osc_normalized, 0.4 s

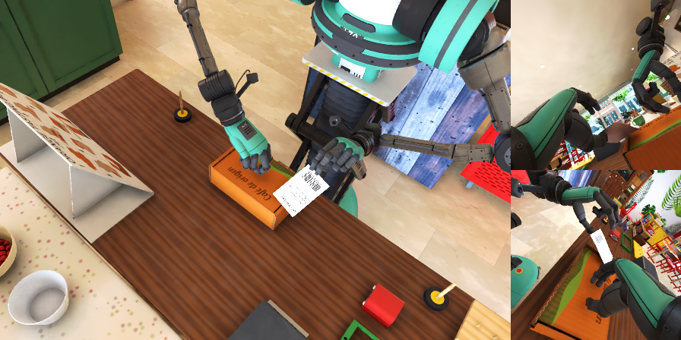R 419 -32 983, 0 2 -100, 3 100 2, 28, tips 15 25 125, 24 68 125, 6 68 125, -10 41 66, -22 39 59. L 368 118 1027, 93 -9 -34, -34 3 -94, 45, tips 15 -15 124, 23 -75 126, 6 -75 126, -10 -40 66, -21 -39 60. Base. Camera 913 310 1750, -50 -34 -80, -63 78 6

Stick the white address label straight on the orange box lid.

[-0.048, 0.000, -0.084, 0.000, 0.000, 0.000, 0.42, 0.000, 0.000, 0.000, 0.000, 0.000, 0.000, 0.000, 0.000, 0.000, 0.000, 0.000, 0.000, 0.000, 0.000, 0.000, 0.000, 0.000, 0.000, 0.000, 0.000, 0.000, 0.11, 0.005, -0.013, 0.006, 0.000, 0.000, 0.000, 0.000, 0.000, 0.000, 0.000, 0.000, 0.000, 0.000, 0.000, 0.000, 0.000, 0.000, 0.000]
